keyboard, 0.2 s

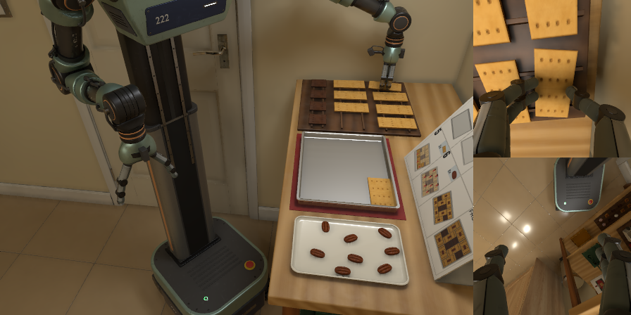R -267 630 701, 0 100 0, 77 0 64, 126, tips 0 -75 146, 12 74 147, -12 74 147. L 520 691 1278, -1 100 0, 34 0 94, 39, tips 0 29 146, 12 -28 146, -12 -28 146. Base. Camera 728, -4 62 78, 100 6 0

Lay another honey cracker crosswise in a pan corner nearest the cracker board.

L> x15
